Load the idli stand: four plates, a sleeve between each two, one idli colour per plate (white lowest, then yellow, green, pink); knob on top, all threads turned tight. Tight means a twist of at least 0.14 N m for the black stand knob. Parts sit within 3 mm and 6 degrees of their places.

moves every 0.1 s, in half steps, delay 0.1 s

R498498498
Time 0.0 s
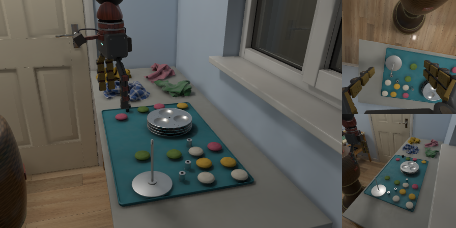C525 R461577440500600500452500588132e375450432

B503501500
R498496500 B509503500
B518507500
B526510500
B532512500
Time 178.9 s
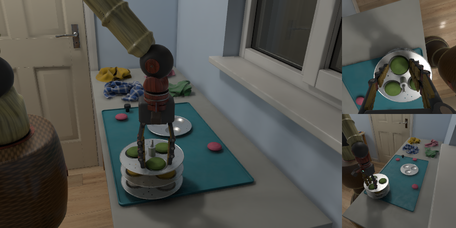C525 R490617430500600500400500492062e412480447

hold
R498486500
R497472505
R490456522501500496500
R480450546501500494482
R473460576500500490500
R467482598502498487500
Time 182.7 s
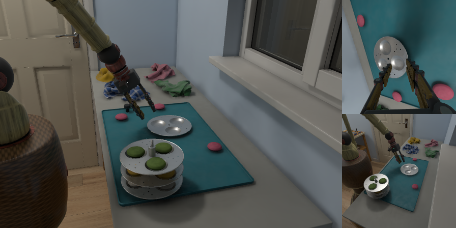C525 R475630536550587504414550492043e390496479

R502550498499500508500
R502540500501500506500
R502526498
R499518496
R499510496
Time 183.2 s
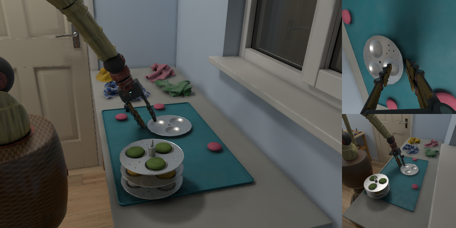C525 R475641536545589504411545492043e396500484

R500504498
R502502498
hold
hold
R502496498502500498500
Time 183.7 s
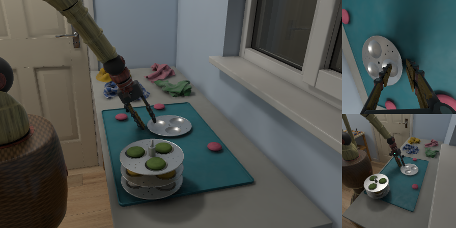C525 R475642536545589504411545492044e397501485

R504492497501500494500
R504492497501500484500
R500492498502500475500
R500494498504500475500e470536483
R504494497502500479500e488516500
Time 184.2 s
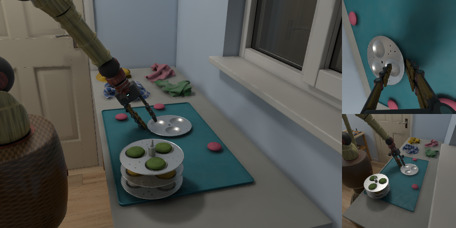C525 R476641536556583504417556493043e391506481

R508496499502500479500e498510509
R506498499502500477500e496512513
R504498497502500475500e501512514
R506496499504500475500
R508498499504500475500
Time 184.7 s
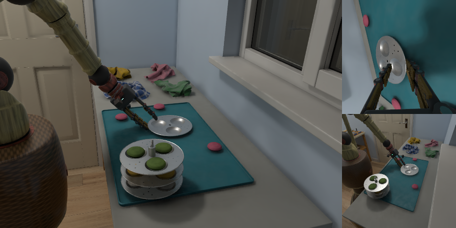C525 R477641536571570506430571494044e389509482

R506498499501500473500
R506498497501500473500
R508498497503500471500
R509498496502500469500
R510496498502500469500
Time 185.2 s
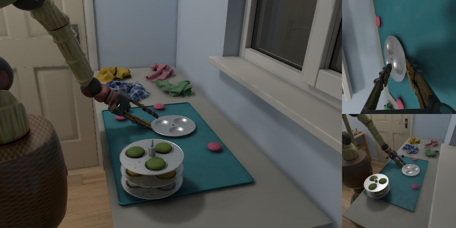C525 R479641536586551508449586495043e391513488

R510496498502500467500
R509494496504500467500e524544551
R510494498502500469500e525542550
R512492500503500473470e527538548
R514494497501500482500e525530534
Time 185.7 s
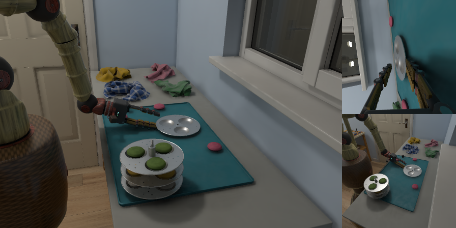C525 R482640536596525509475597497044e396523500

R516496497500500490500e520518521
R514496497e517510513
R510496498
hold
hold
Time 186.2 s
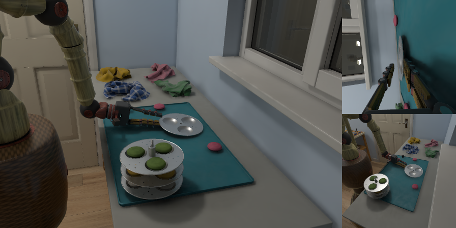C525 R485640537598519509481598498024e400527505

hold
R499496496502500500486
hold
R500496498500500500500
hold
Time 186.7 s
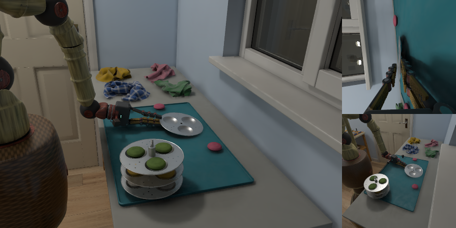C525 R485640536598519509481598498014e400527504

hold
hold
hold
hold
hold
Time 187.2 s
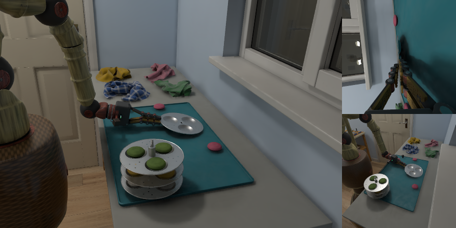C525 R485640537598519509481598498002e400527505

hold
R499492496501500496500
R499484496501500486500
R500470498502500477500
R498454498503500473500
R498442498502500477500
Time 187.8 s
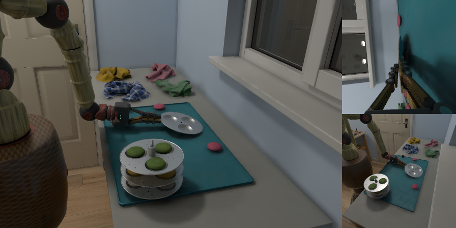C525 R486637536599511509490599499002e400530505

R500438498
R501432492501504496500
R499428482502510498500
R498440468500518498500
R500458455500528500500
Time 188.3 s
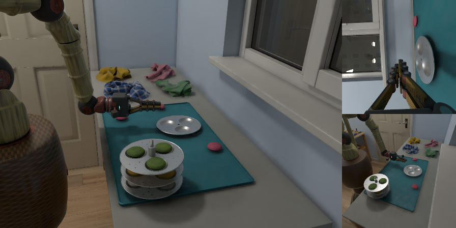C525 R485621535600500506500600500000e397522502

R499480464500522500500
hold
hold
R500498498501500504500
R498498500502500510540
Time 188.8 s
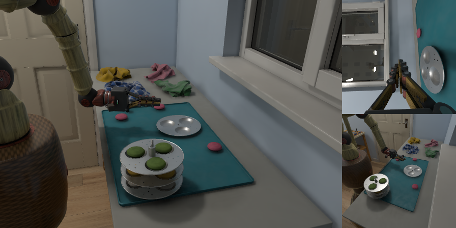C525 R485616529600500493500600500000e396518501

R498500502503500516540
R501504504502498524540
R501504508501498530540
R500504510502498534540
R500506510503500536500
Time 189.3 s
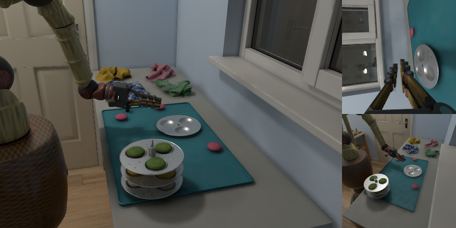C525 R485617530598517494483598501012e394510497

R500506510503500538500
R500506510503498538500
R500504510503498536500
R499504508501498536500
R498506511501498536500
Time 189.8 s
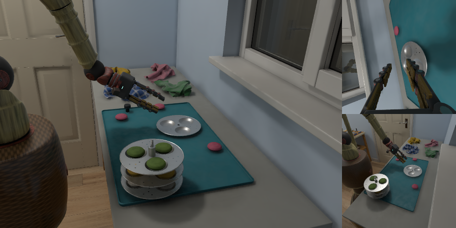C525 R485620534587549496451587502044e393498491

R500506510503498536500
R499506508503500538500
R500504510501500538500
R498508511501498536500
R498518509502498532500
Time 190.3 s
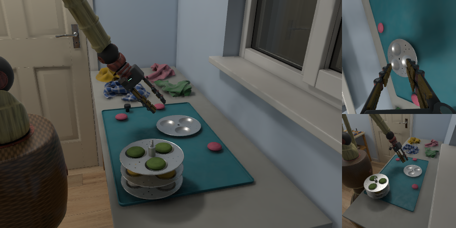C525 R485622537566575498425566502044e398487490

R499528506501498526500
R498530502501498516500
R498524500501500506500
R497510496
hold
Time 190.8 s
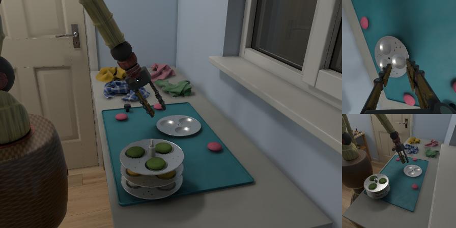C525 R485629539550587499413550502044e406485495

R499496496
hold
hold
hold
R500520498501500504500
R500540498499500508500
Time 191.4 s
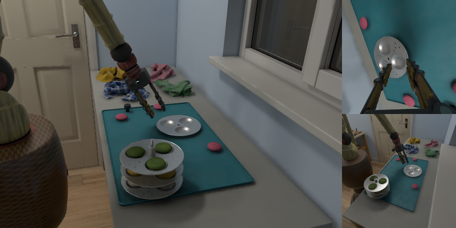C525 R485629539550587499414550502044e406486495

R501548496499500508500
R502540498
R500528498502500502500
R499518496
R500508498
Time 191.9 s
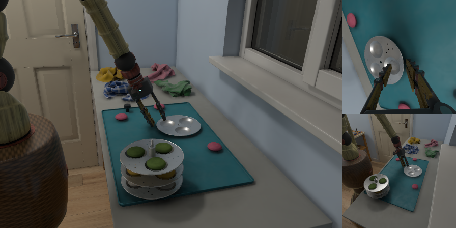C525 R485641539546589499411546502044e412492499

R500506498
R500502498
hold
hold
R502496498500500498500
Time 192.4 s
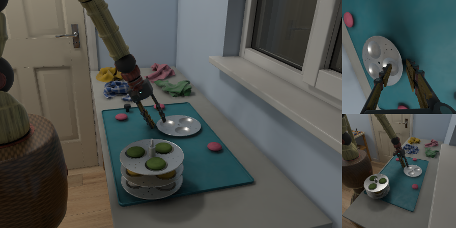C525 R485642539545589499411545502044e413493500

R504494497499500494500
R504492497499500486500e489508504
R502492498500500478500
R502494498500500476500
R504494497502500477500
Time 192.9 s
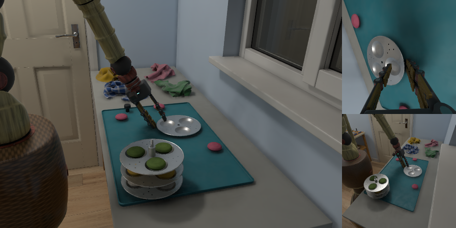C525 R486641539555583498417555502044e410495499

R506496497500500478500
R506496497500500476500
R506496497500498476500
R506496497500500476500
R508498497500500476500
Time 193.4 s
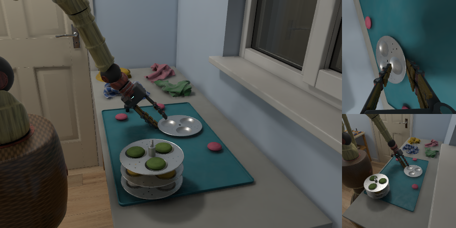C525 R488641539571570499430571501044e403503498

R506498499499500474500
R508498497501500471500
R508498497501500471500
R508498497499500470500
R508496497498500468500
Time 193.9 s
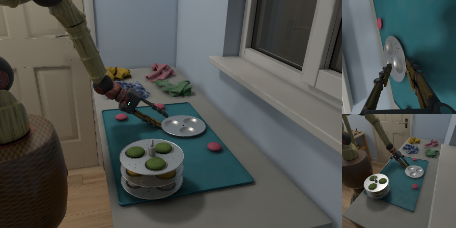C525 R489640539586551498449586501044e401512500

R509494496500500467500e510550533
R511494496500500467500e518546541
R510494498500500469500
R510494498499500474470e518546531
R511494496499500482500
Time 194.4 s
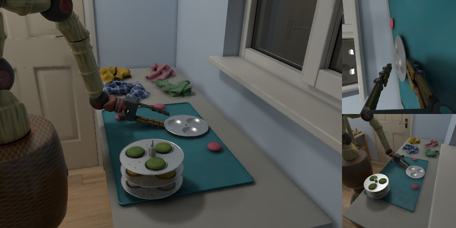C525 R492640539597525498475597501044e403524508

R516494497500500490500
R513496496
R509496496
hold
hold
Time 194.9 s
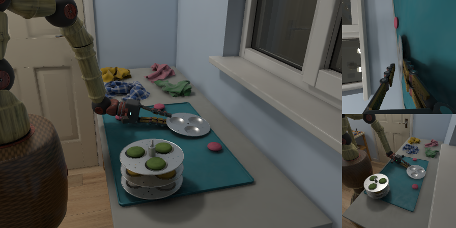C525 R495640538598519498481598500019e406529510

R500498498500500500485
hold
hold
hold
hold
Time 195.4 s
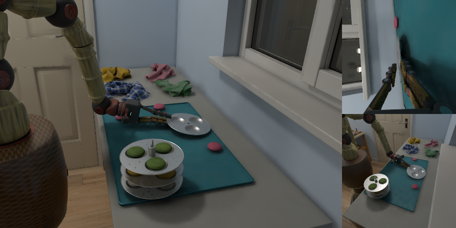C525 R496640539598519498481598500014e406529510

hold
hold
hold
R500494498
R500486498500500490500
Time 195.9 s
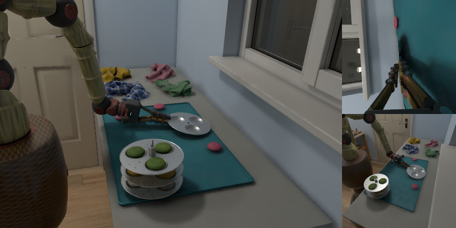C525 R496640538598519498481598500002e406529510

R498476498500500480500
R498462498499500474500
R500450498499500474500
R499462496501500482500
hold
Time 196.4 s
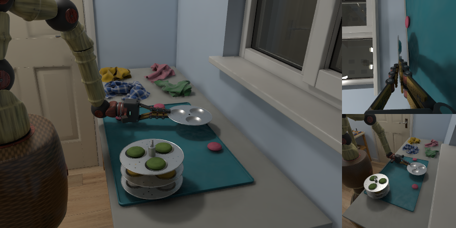C525 R495632539600502498498600500002e406532511

hold
R500496500
hold
hold
R499484496
